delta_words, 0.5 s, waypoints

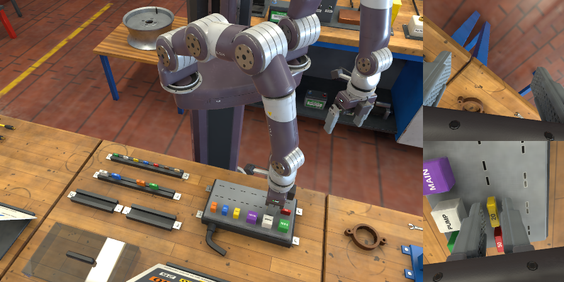R 183 788 447, 0 100 0, 29 0 96, 22. L 404 639 643, 0 100 0, 96 0 29, 94. Base. Camera 855, 0 74 67, 100 0 0

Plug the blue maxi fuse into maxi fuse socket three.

R left 50 up 21 away 13 open 6 L right 0 B500500500
